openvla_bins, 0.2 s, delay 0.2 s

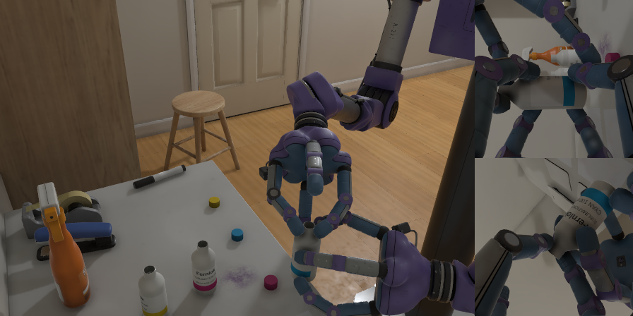R 108 104 688, -12 81 -58, 99 7 -11, 12, tips 0 -14 179, 115 0 177, 0 18 179, -115 0 177. L 114 161 719, -96 -12 26, 23 24 94, 56, tips 0 37 178, 38 1 178, -1 -38 179, -40 -1 178. Camera 623, -1 -85 -53

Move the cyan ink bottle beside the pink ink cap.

128 128 128 128 128 128 47 128 119 128 140 128 122 128 136 128 118 128 123 128 128 128 128 128 128 50 128 128 128 129 127 128 129 128 128 128 129 128
